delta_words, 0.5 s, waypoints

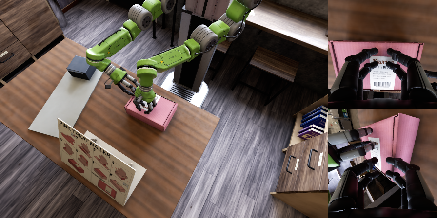R -128 774 503, 72 59 -37, -52 81 27, 17, tips 19 -17 146, 18 16 146, -18 15 146, -18 -15 146. L -75 784 405, -9 98 -18, -89 0 46, 18, tips 18 17 147, 18 -17 147, -18 -17 146, -18 17 146. Base. Camera 880, 3 89 46, 100 -3 0

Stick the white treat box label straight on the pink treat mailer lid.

R right 1 down 7 tipaway 0 open 4t500499501i500503501m500504501r500497501 L left 1 down 9 near 3 close 1t500500500i500500500m500501500r500500500 B500500500
